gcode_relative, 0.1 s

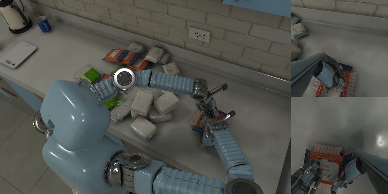R 438 -287 65, 56 75 -35, -11 -35 -93, 54, tips 16 53 129, 24 125 127, 7 123 128, -11 124 123, -28 126 106. L 510 -314 94, -29 -69 -66, -64 -37 67, 15, tips 16 -73 126, 25 -105 128, 6 -104 127, -12 -107 123, -28 -108 106. Camera -71 -398 1048, 44 37 -82, 50 -86 -11

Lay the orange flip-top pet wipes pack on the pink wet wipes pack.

T1 G91 G1 X-1.5 Y0.5 Z-0.5 A0.0 B0.0 C0.0 S54.4
T1 M100 (thumb) -0.2 3.9 -0.2
T2 G91 G1 X0.0 Y0.0 Z0.0 A0.0 B0.0 C0.0 S15.8
